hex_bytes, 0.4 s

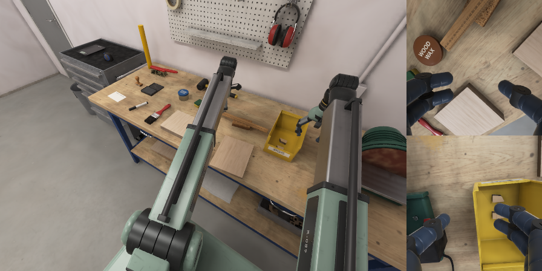R 454 539 492, 0 100 1, -82 0 58, 58, tips 0 -41 146, 12 34 147, -12 34 147. L 99 563 728, -2 99 17, 13 17 -98, 55, tips 0 39 139, 12 -33 132, -12 -33 132. Camera 733, 0 74 67, 100 0 0

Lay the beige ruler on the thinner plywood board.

7619F487E8027FA835A0980082A8008007F07FE8007F07FE9126549948E47C7C459D88007D97D8800800800800800800
